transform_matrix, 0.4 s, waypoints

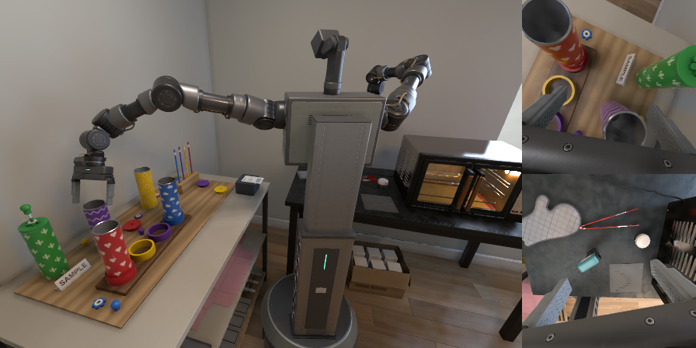R 564 -386 1185, 0 0 -100, 0 -100 0, 110. L -246 847 1098, -41 4 -91, 7 100 1, 110. Base. Camera -940 254 1532, 90 2 -43, 2 -100 0
right matrix: 1.000 0.000 0.001 0.564 0.000 -1.000 0.000 -0.386 0.001 0.000 -1.000 1.185; gripper: 0.110
left matrix: -0.910 0.066 -0.410 -0.246 0.055 0.998 0.039 0.847 0.411 0.013 -0.911 1.098; gripper: 0.110
base: 0.000 0.000 0.000

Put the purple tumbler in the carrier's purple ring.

right matrix: 1.000 0.000 0.000 0.564 0.000 -1.000 0.000 -0.386 0.000 0.000 -1.000 1.185
left matrix: -0.863 0.201 -0.464 -0.205 0.178 0.980 0.094 0.886 0.473 -0.002 -0.881 1.094
